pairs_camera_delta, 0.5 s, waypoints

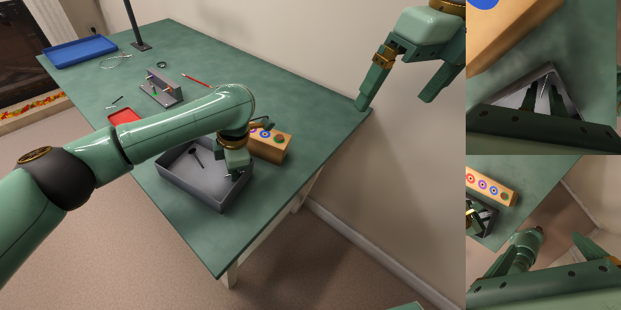R 262 -91 333, 0 64 77, 98 -15 13, 110. L 2 44 539, 1 64 77, 22 75 -62, 24. Camera 463, 0 -64 -77

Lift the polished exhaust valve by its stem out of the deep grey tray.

R: position x=+0 y=+0 z=+0 | L: position x=+0 y=+1 z=+1 rotation rx=+0.1 ry=+0.0 rz=+0.0 grip=-24
